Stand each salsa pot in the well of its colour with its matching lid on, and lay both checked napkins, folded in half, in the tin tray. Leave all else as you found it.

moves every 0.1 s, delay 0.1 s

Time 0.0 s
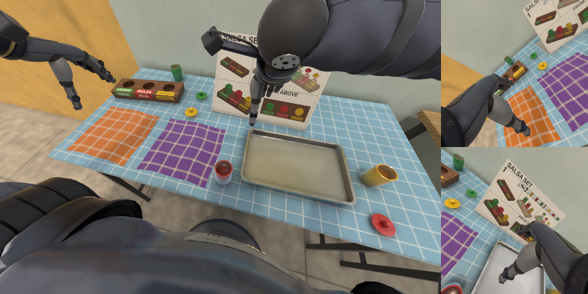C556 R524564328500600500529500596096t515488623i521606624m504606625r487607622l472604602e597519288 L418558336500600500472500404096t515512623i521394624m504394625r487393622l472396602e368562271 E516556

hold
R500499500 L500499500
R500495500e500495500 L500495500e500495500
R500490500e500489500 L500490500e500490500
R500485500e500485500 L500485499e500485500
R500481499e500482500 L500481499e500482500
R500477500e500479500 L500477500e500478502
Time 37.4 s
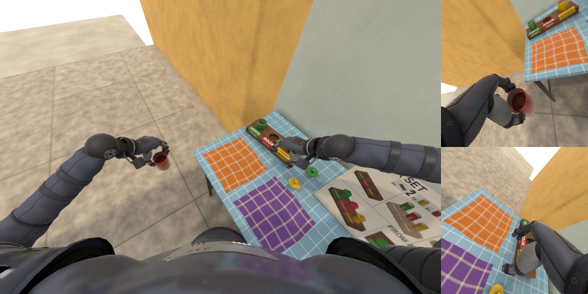C555 R563628328500600500450500587066t515506625i524587626m506587625r490540566l479539560e637549259 L438628329500600500450500414048t515486624i524422625m507425625r490458556l478458551e379598250 E500555

B500500427
R501499499 B500500423
B500500420
B500500417
L501499500 B500500416
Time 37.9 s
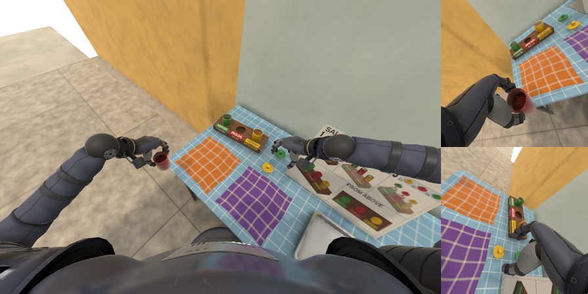C555 R563628327500600500450500587066t515506625i524587626m506587625r490540566l479539560e637549257 L438628329500600500450500414048t515486624i524422625m507425625r490458556l478458551e379598251 E500555

B500500416
B500500417
B500500419
B500500421
R500500500 B500500425
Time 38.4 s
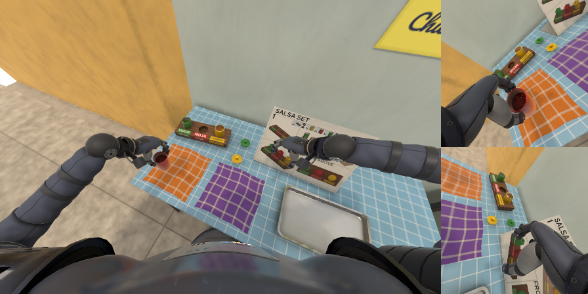C555 R563628327500600500450500587066t515506625i524587626m506587625r490540566l479539560e636549262 L439628329500600500450500414048t515486624i524422625m507425625r490458556l478458551e378598247 E500555

B500500429
B500500434
L499500499 B500500439
B500500446
R499500500 B500500453
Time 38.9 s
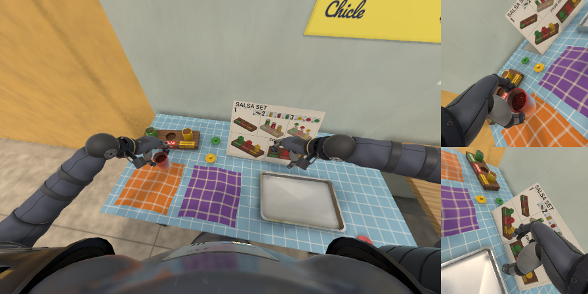C555 R563628328500600500450500587066t515506625i524587626m506587625r490540566l479539560e636549259 L438628329500600500450500414048t515486624i524422625m507425625r490458556l478458551e379598249 E500555

B500500460
B500500467
L499499500 B500500476
B500500485
R498500500 L499499499 B500500493
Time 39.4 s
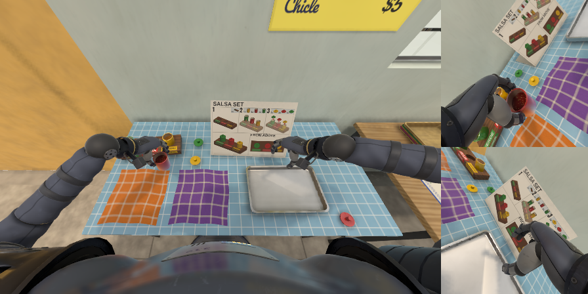C555 R563628328500600500450500587066t515506625i524587626m506587625r490540566l479539560e636550261 L438628329500600500450500414048t515486624i524422625m507425625r490458556l478458551e378598247 E500555

hold
hold
hold
hold
R513505492500502500500t500505500i500495500m500493500 L490504512500499500500
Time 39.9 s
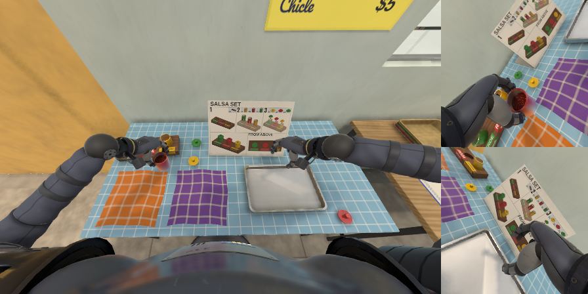C555 R563628328500600500450500587066t515506625i524587626m506587625r490540566l479539560e636550262 L438628328500600500450500414048t515486624i524422625m507425625r490458556l478458551e378598246 E500555

R526510484500503500500t500511500i500490500m500488500 L478509525500497500500
R536513477500504500500t500511500i500489500m500488500 L470513534500496500500
R541515475500505500500t500510500i500489500m500488500 L467514538500496500500
R544517473500506500500t500510500i500494500m500495500 L465515540501496500500
R544517473500506500500t499503500i500494500m500496500 L465516541501495500500
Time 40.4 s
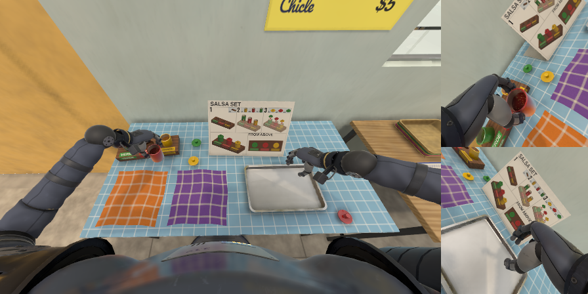C555 R582635316500600500458500591037t516520625i524573626m506571625r490540566l479539560e639552240 L423635346500600499455500411048t515486624i524422625m507425625r490458556l478458551e380598253 E500555

R543517474500506500500t499504500 L465517541501495500500
R543517474500506500500t500502499i500496499m500497499 L465518540500496500500
R543517474499505500500t501508498i499495499m500496499r500500498l500500498 L466519539500496500500
R543517474499505500500t500501500i500500499m501500500r500500501l501500500 L467520538501495501500
R543518474500506500500i500501500m500501500r500500501 L473520532501496501500
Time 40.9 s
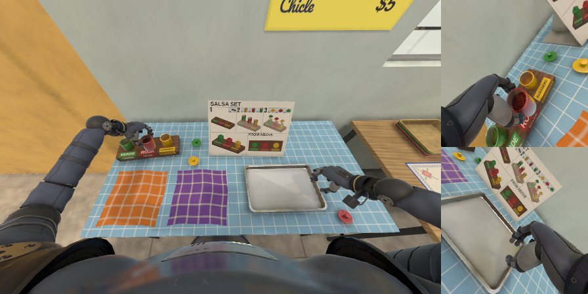C555 R607645300500600500468500595027t515526624i524568625m507568625r490540566l479539559e637548220 L403647369500600499464500407048t515486624i524422625m507425625r490458556l478458551e386600268 E500555

R541518476500505500500m500502501r500500501l500500501 L481519523501497501500
R530513482500504500500 L490512512
R518508489
R513504493500501499500e501487512
R511504493499501499500e502485517 Lt502482497m500504500
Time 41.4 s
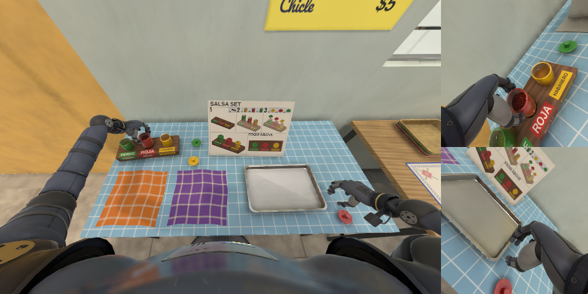C555 R619651293500600500473500596030t515524625i524569625m506570626r490540566l478539560e637540223 L399651374500600500465500406048t515486624i524422625m507425625r490458556l478458551e390601273 E500555

R511505494500502500500e501489516
R510506494e501492513
R510505493500501500500
R514506491499502500500
R525513484500503500500
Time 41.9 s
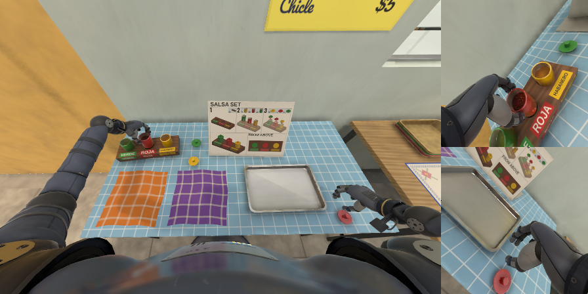C555 R625654290500600500477500597030t515524625i524569625m506570626r490540566l478539560e638536229 L399652374500600500465500406048t515485624i524421625m506424626r490458556l478458551e390601273 E500555

R534519479500504500500
R532520480500505500500
R524518485500504500500
R512510492
hold
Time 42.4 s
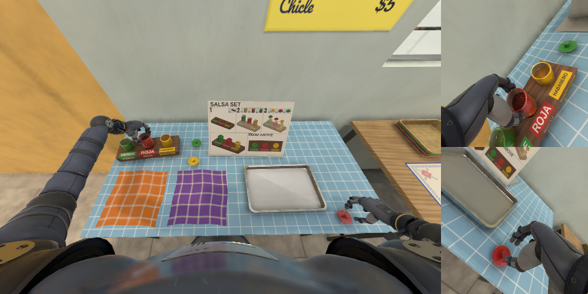C555 R638663281500600500483500599030t515524625i524569625m506570626r490540566l478539560e638540233 L399651374500600500465500406048t515485624i524421625m506424626r490458556l478458551e390601273 E500555

R500500500
hold
L500501500
L498509501
L497517502
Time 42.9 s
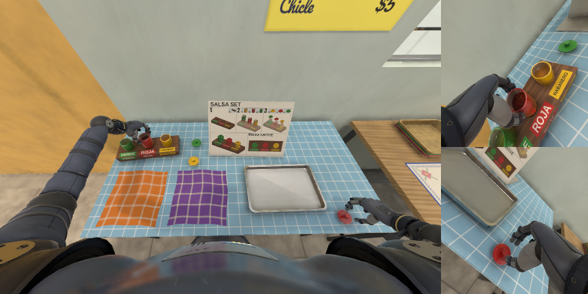C555 R639663281500600500483500599030t515524625i524569625m506570626r490540566l478539560e639540233 L399653374500600500465500406048t515485624i524421625m506424626r490458556l478458551e391601273 E500555

L498518502
L500514501
L500506500
Li499511498m500505498
hold
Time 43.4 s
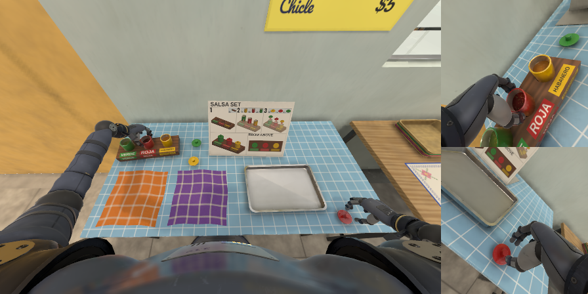C555 R639663281500600500483500599030t515524625i524569625m506570626r490540566l478539560e639540233 L398659375500600501465501406048t515485624i523421625m506424626r490458556l478458551e393603274 E500555

hold
Lt501487498i499508499m500504499
Lt500496500i500502500m500501500
L500500500t500501500i500499500m500499500
L500499500t500502500i500498500m500498500
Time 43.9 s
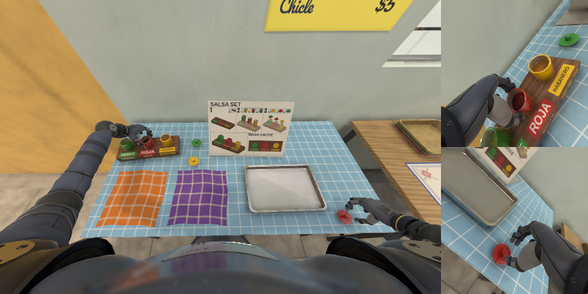C555 R639663281500600500483500599030t515524625i524569625m506570626r490540566l478539560e639540233 L398659375500600500465500406051t515487624i524420625m506423625r490458556l478458551e393603274 E500555

L501496500t500503500i500497500m500496500
L500491500t500504500i500496500m500495500
L500482500t500508500i500493500m500490500r500502503l500500503
L500475500t500505500i500495500m500492500r500502506l501502505
L499470500r500501504l500501503
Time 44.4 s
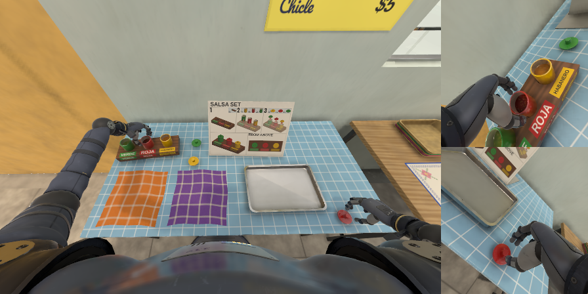C555 R639663281500600500483500599030t515524625i524569625m506570626r490540566l478539560e639540233 L398652375500600500465500406066t515494624i524413625m506414625r490459559l478459554e390601274 E500555

L502470499t500494500i500506500m500505500r500500507l501502506
L518478494500498500500t500487500i500513500m500512500r500500505
L536489488500497499500i500513500m500512500
L547498484499497499500t500489500i500512500m500512500
L550503484499497500500t500491500i500505500m500505500
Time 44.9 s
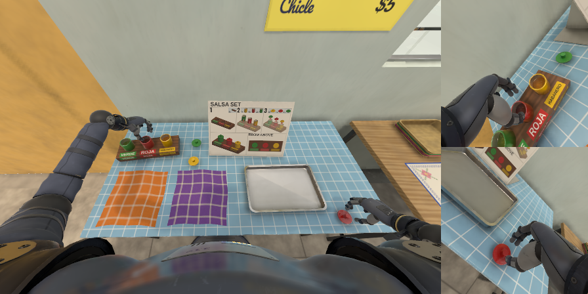C555 R639663281500600500483500599030t515524625i524569625m506570626r490540566l478539560e639540233 L411643370500600500469500405041t515482624i524427625m506426626r490460566l479461560e389602270 E500555

L550508484500497500500t500498500i500504500m500505500
L549510483500496500500t500497500
L550512483500496500500t500498499i500502500m500503499
L549513484500497500500t501492498i499504499m500504498r500500498l500500498
L549514484500497500500t500498500i500501500m500501500r501500500l501500500
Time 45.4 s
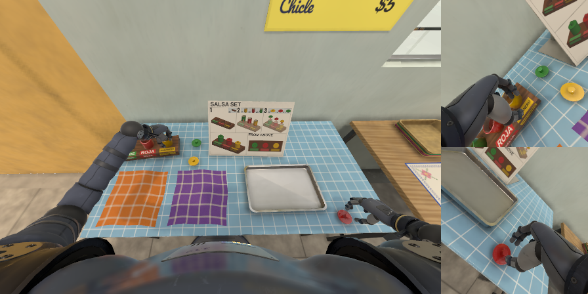C555 R639663281500600500483500599030t515524625i524569625m506570626r490540566l478539560e639540233 L440649360500600500476500403026t515473623i523433625m506432624r490460565l479461559e397611266 E500555

L548516484500496500500t500496500i500502500m500502500r500500499l500500499
L547520484500496500500t500503501i500498501m500498501r500500501l500500501
L544522485500497500500
L533524489500498500500r500500501
L521523493500498500500
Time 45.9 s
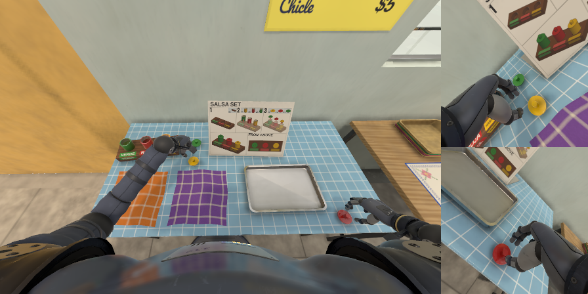C555 R639663281500600500483500599030t515524625i524569625m506570626r490540566l478539560e638540233 L461659353500600500481500402029t515475624i523431626m506431625r490460566l478461559e411621263 E500555

L510514496
L503505499
L500501500
hold
L500501500
L499510500
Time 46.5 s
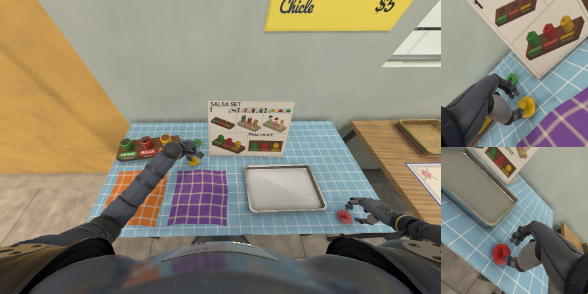C555 R639663281500600500483500599030t515524625i524569625m506570626r490540566l478539560e639540233 L464663352500600500482500402030t515476624i523431626m506431625r490460566l478461560e414622262 E500555

L499520500t500496500i500505500m500504500
L499523500t500495500i500506500m500505500
L499521500i500506500
L499513500t500496500i500506500m500505500
Lt500496500i500506500m500505500
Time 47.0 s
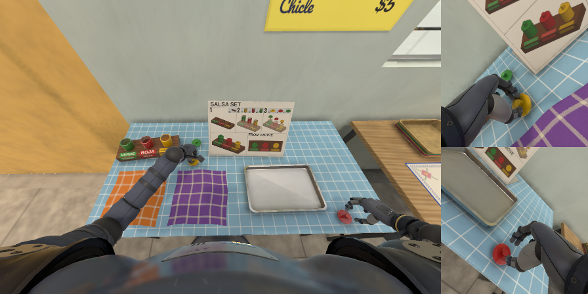C555 R639663281500600500483500599030t515524625i524569625m506570626r490540566l478539560e639540233 L463672352500600500482500402020t515471624i523437626m506436625r490460566l478461560e416623260 E500555

Li500506500m500505500
Lt500501500i500507499m500505500
Li500502499m500505500
Lm500505500
Lm500505500
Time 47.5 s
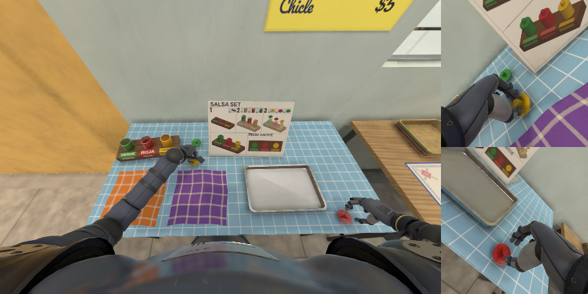C555 R639663281500600500483500599030t515524625i524569625m506570626r490540566l478539560e639540233 L463672353500600501482501402013t515471624i524443626m506443625r490460566l478461560e415623260 E500555

Lt500498500m501500500
Lt500492498i499504499m500502498r500500499l500500499
Lt501485496i499507498m500505497r500500497l501500497
Lt501482494i498509497m499508496
Lr500500497
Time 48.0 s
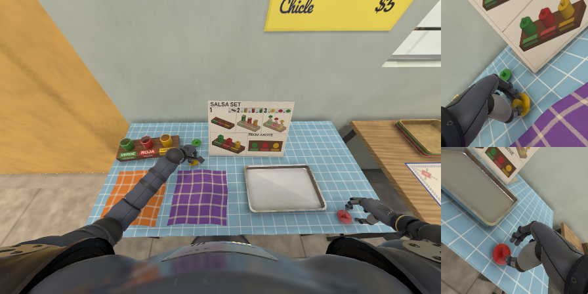C555 R639663281500600500483500599030t515524625i524569625m506570626r490540566l478539560e639540233 L463672353500600500482500402010t515469624i524443625m506445625r490460564l479461558e416623261 E500555

L499498501i498509497m499508496r500500497l501499497
L495487503t502484495
L490474507r500500497
L480466513r500499497l500500498
L471465519
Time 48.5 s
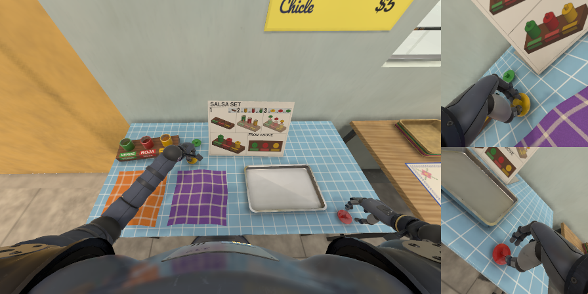C555 R639663281500600500483500599030t515524625i524569625m506570626r490540566l478539560e639540233 L460665354500600501482500402009t515468624i524443626m505445625r490460560l479460554e412621263 E500555

L465467523r500499497l500500498
L464469524
L463471524
L462474524r499499499l500499499
L461477525
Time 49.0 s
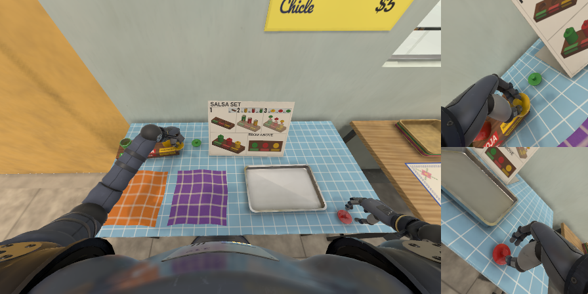C555 R639663281500600500483500599030t515524625i524569625m506570626r490540566l478539560e639540233 L441649367500600500482500402009t515468624i524443626m505445625r490459557l479460552e402612272 E500555

L461482525
L468494521
L477505515
L489507507
L497503502
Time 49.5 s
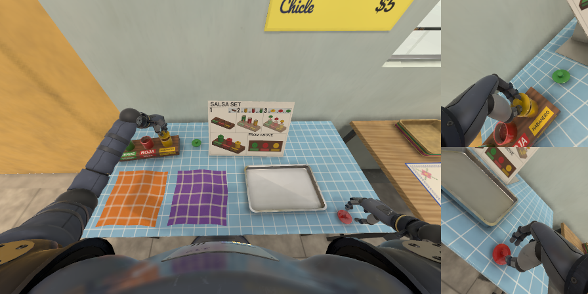C555 R639663281500600500483500599030t515524625i524569625m506570626r490540566l478539560e639540233 L425644377500600500482500402009t515468624i524443626m505445625r490458556l478459551e399606277 E500555

hold
hold
hold
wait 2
L501500500
hold
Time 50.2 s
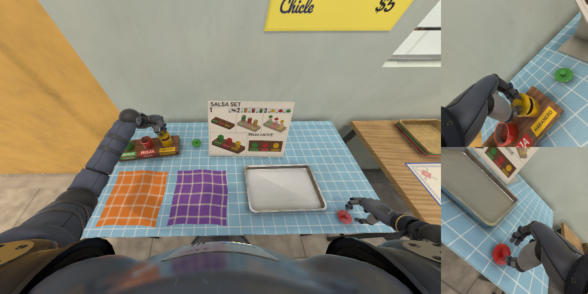C555 R639663281500600500483500599030t515524625i524569625m506570626r490540566l478539560e639540233 L425645378500600500482500402009t515468624i524443626m505445625r490458556l478459551e399607277 E500555

hold
hold
L500505501
L500511502
L500513501t501484495i498510496m500507497r500499499l500499500
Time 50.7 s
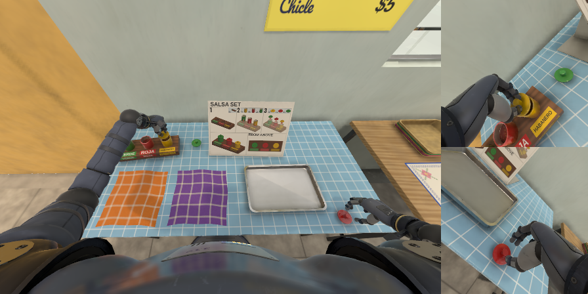C555 R639663281500600500483500599030t515524625i524569625m506570626r490540566l478539560e639540233 L425647378500600500482500402009t515468624i524443626m505445625r490458556l478459551e400607278 E500555

L499511500
L499508500
L500507499
L500505500
L500502500
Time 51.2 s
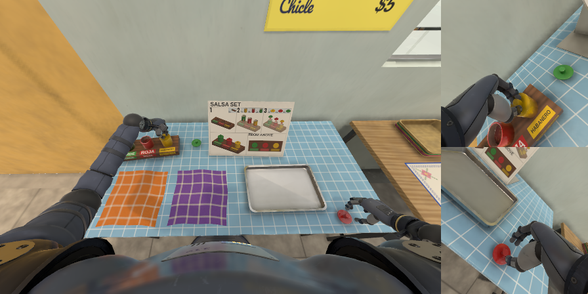C555 R639663281500600500483500599030t515524625i524569625m506570626r490540566l478539560e639540233 L425651378500600501482501402009t515468624i524444625m506446625r490457556l478458551e401608277 E500555

hold
hold
R500510500 Lt501488497i499507498m500505498
R499520500t500506500i500497501m500495500 Lt500496499i500502499m500502499
R499524500i500496501m500494500 Lt500501500i500499500m500499500
R500521500t500506500i500495500m500494500 Lt500502500i500498500m500498500
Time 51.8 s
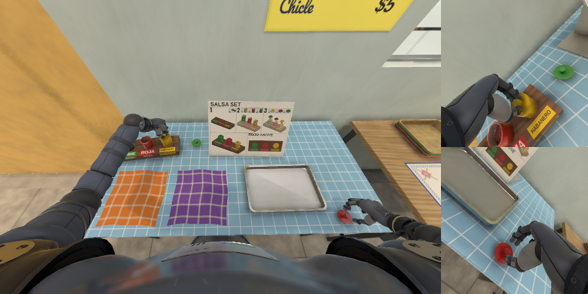C555 R638668281500600500483500598026t515527625i524568626m506567626r490540566l478539560e639546236 L425651378500600501482501402010t515469624i524444625m506445625r490457556l478458551e401608277 E500555

R500512500t500505500i500493500m500494500 Lt500503500i500497500m500496500
Rt500505500i500493500m500494500 Lt500504500i500495500m500495500
Rt500505500i500494500m500494500 Lt500508500i500488500m500488500r500502504l501502503
Rt500500499i500493499m500494499 Lt500509500i500487500r500501504l500501503
Rt500504499i500496499m500498499 Lt500509500i499488500r500502507l501502505
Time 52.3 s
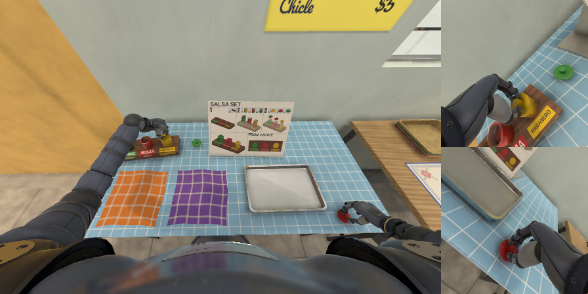C555 R639672281500600500483500598012t515532625i524559626m506559626r490540566l478539560e639549237 L425651378500600501482501402024t515474624i524435625m506436625r490458558l478459553e401608277 E500555

Rt501511497i499495498m500496498r500500498l501500498 Lt500507501m501498500l500501503
Rt502519494i498494497m499494496r500500497 Lt500500501i500499500r500501506l501501505
Rt502520493i498492497m499493496r500500497l501500497 Lt501493500i500503500m500502500r500500503
Ri498491497m499492496r500500497 Lt501485498i500507499m500504499r500500499l501500500
Ri498490497r500500497l501500497 Lt501488498i500504499m500503499r500500497l501500497
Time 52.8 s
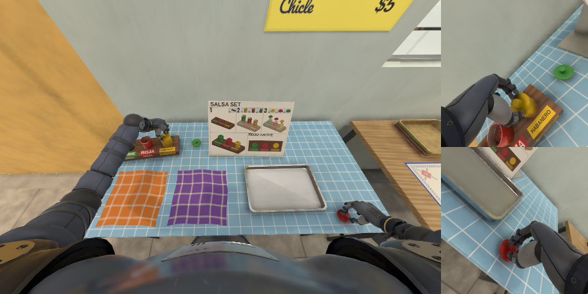C555 R638673281500600500483500598009t515534624i524558626m506557625r490540563l479539557e639549237 L425651378500600501482500402033t515479625i523428625m506433625r490460565l479461559e401608277 E500555

Rr500500497 Lt500491498
Rt501517495r500500497l500500498 Lr500499498l500499498
R499499501r500500497l500500498 L500501502t500495499r500499498
R495489503 L501497502l500499499
R489477507500498500500t502517494r500501498l500501498 L501492502r500499498l500500499
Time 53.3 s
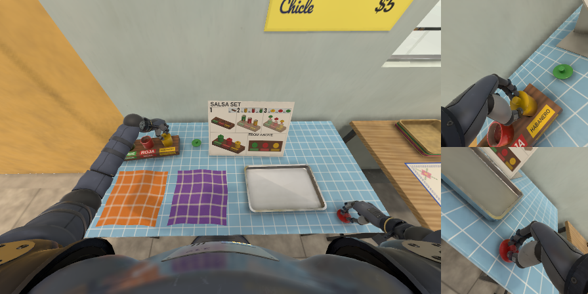C555 R638672281500600500483500599008t515534624i524558626m505557625r491540559l479540554e639547236 L425651378500600500482500402026t515474624i523432624m506435624r490459561l479460555e401608277 E500555

R478471514500496500500 L500486501t501495499i500501500
R468472521500495500500 L498481500t500504501i500500501m500496501r500500502l500500502
R466476522500496500500i498489496r499501499l500501499 L498478500l500500502
R469479520500496500500 L499478500m500497501
R472482517500496500500 L505484500t500503501i500499501m500498501r500500502l500500502
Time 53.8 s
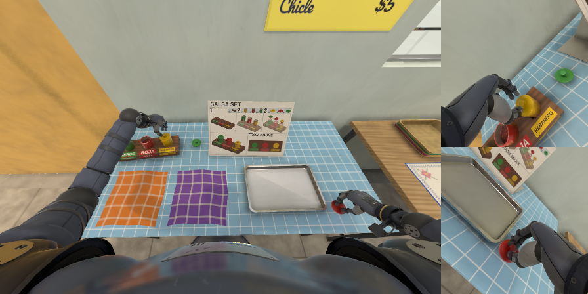C555 R625658290500600500476500597008t515535624i524558626m505557625r490541557l479541552e639540231 L425642378500600501482500402026t515473624i523432625m506432625r490459562l478460556e399606278 E500555

R475485515500496500500r500501499l500501499 L514493502i500499500r500500502
R477487513500497500500 L521501503r500500502
R478489513500498500500 L523503504r500500502l500500501
R477488514500497500500 L525508504
R474485517500496500500 L529513504r500501501l501501501
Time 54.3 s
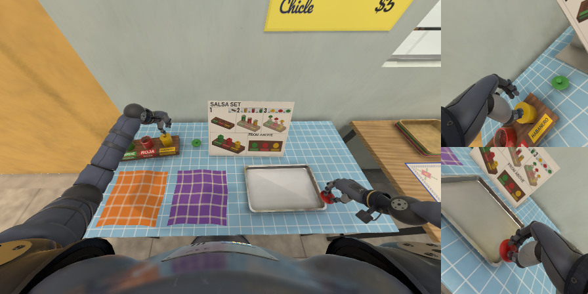C555 R612651298500600500470500596008t515535624i525558626m505557625r490542556l478542551e638535237 L434640379500600500482500402030t515476625i523431625m506431625r490459565l478460558e404607281 E500555

R471484518500496500500 L532517504r500501501
R467482521500496500500 L536520506
R463480524500496501500 L540524506
R461479525500495501500e485480544 L541528506
R460479525501495500500e478475551 L539529506
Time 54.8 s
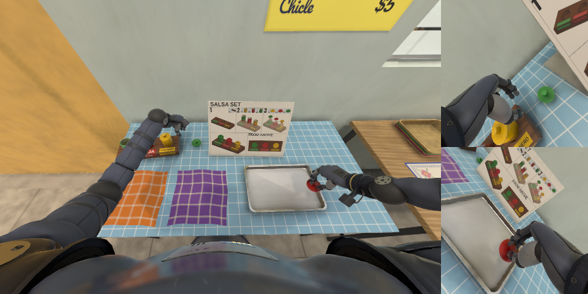C555 R595641308500600499463501593008t515535624i525558626m505557625r490542556l478542551e634525256 L453651382500600500482500402030t515476625i523431625m506431625r490460566l479461559e418612286 E500555

R458480525501494500500e471473554 L530527505
R458481525500494501500e465473553 L520523503
R458482525500495501500e459474550 L510515501
R458483524500495501500e457477543 L503505500
R464489520500496500500i497488495m501493497r500501500e465486532
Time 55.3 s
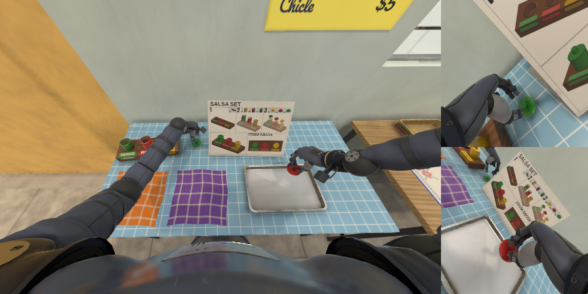C555 R573631322500600500454500589008t515535624i525558626m505557625r490542556l478542551e614511284 L465662384499600500482500402030t515476625i523431625m506431625r490460566l479461559e426613287 E500555

R473495516501497500500e476495522
R486498509e488499511
hold
hold
R501500500
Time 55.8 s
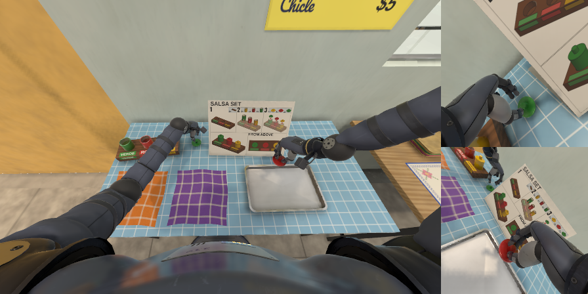C555 R563628328500600500451500587008t515534624i525558625m507557625r490543556l478542551e607509290 L465662384500600500482500402030t515476625i523431625m506431625r490460566l479461559e426613287 E500555

hold
hold
hold
L499500500
hold
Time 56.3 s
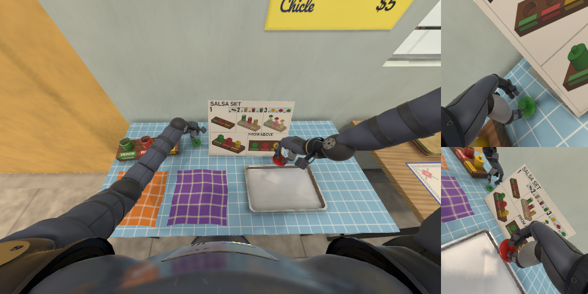C555 R563628328500600500451500587008t515534624i525558625m507557625r490543556l478542551e607509290 L465662384500600500482500402030t515476625i523431625m506431625r490460566l479461559e426613287 E500555

hold
hold
L500510500
L500520500t500494500i500503501m500505500
L500525500i500504501
L500521500t500494500i500505500m500506500
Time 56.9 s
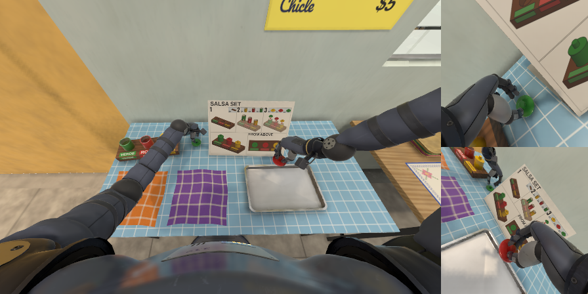C555 R563628328500600500451500587008t515534624i525558625m507557625r490543556l478542551e607509290 L465667384500600500482500402025t515473625i524432626m506433626r490460566l479461559e428614287 E500555

L499513500t500495500i500507500m500506500
Lt500494500i500507500m500506500
Lt500494500i500506500m500506500
Lt500500499i500507499m500506499
L500502500i500502499m500503500
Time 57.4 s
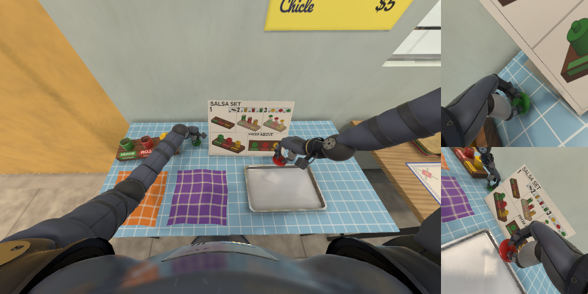C555 R563628328500600500451500587008t515534624i525558625m507557625r490543556l478542551e607509290 L464671384500600500482500402012t515468625i524440626m506441626r490460566l479461559e428614287 E500555

Lt500490497i499505498m500503498r500500499
Lt501481495i499506498m500504498r500500497l500500498
Lt502477493i498509497m499506496
Lm499507496r500500497l501500497
Lt502481494i498511496m499508496r500500497
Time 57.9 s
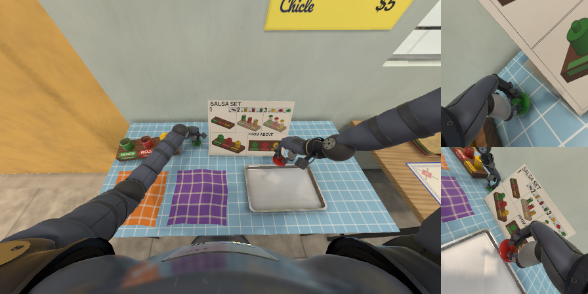C555 R563628328500600500451500587008t515534624i525558625m507557625r490543556l478542551e607509290 L465672384500600501482500402009t515465624i524441626m506443625r490460563l479461557e429614287 E500555

Lr500500497l501499498
Lr500500497l500500498
Rt503518494i497489496m499493497 L500499500
L499486500m500507497r500500497l500500498
L496471500
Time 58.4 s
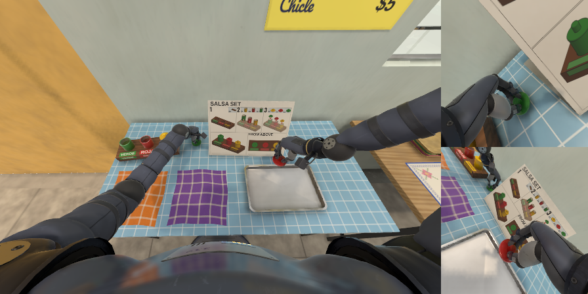C555 R563628328500600500451500587008t515534624i524558626m506557625r490543556l478542551e607509290 L465671384500600500482500402008t515465625i525441626m506443625r490460560l479461554e428614287 E500555

L490459499
L483454497i497511496r500499498l500499498
L475455496
L467461495
L460468494t503482494r499498499l500499499e469488495
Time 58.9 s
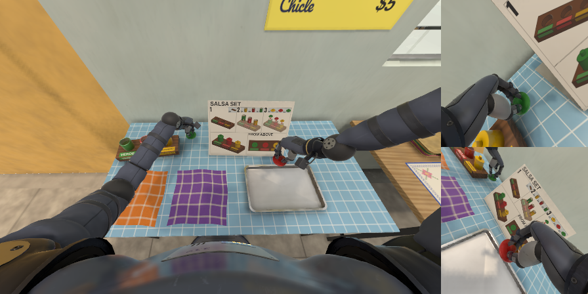C555 R563628328500600500451500587008t515534624i524558626m506557625r490543556l478542551e607509290 L456649383500600501482501402008t515465625i525441626m506443625r491459557l478459551e417611286 E500555

L456474494e468487493
L454480493
L452484492
L450487493
L449490493
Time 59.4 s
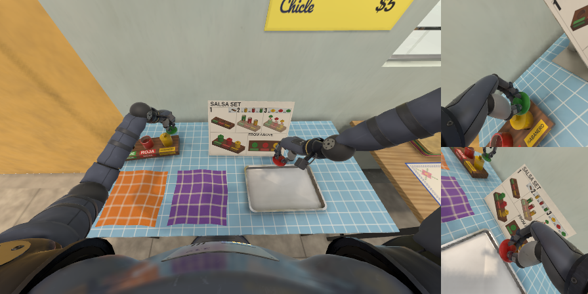C555 R563629328500600500451500587008t515534624i524558626m506557625r490543556l478542551e607509290 L431637379500600501482501402008t515465625i525441626m506443625r490458556l478458551e400605280 E500555

L449494492
L449496492
L449498492
L449501493
L449504493
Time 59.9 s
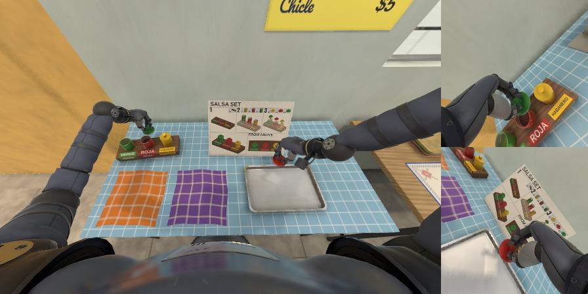C555 R563629328500600500451500587008t515534624i524558626m506557625r490543556l478542551e607509290 L404635375500600500482500402008t515465625i525441626m506443625r490458556l478458551e388599273 E500555

L449506493
L450510492
L453514492
L463517494
L475518497
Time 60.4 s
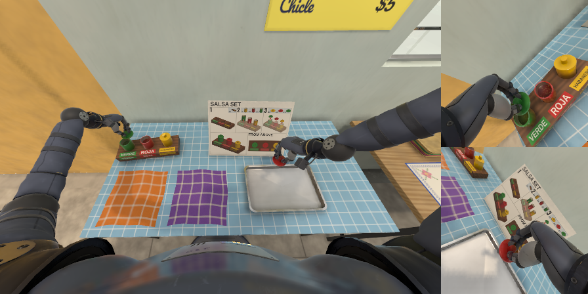C555 R563629328500600500451500587008t515534624i524558626m506557625r490543556l478542551e607509290 L377640371500600500482500402008t515465625i525441626m506443625r490458556l478458551e384596270 E500555

L488512499
Lt503481493i497512495m500506497r500499500
hold
hold
hold
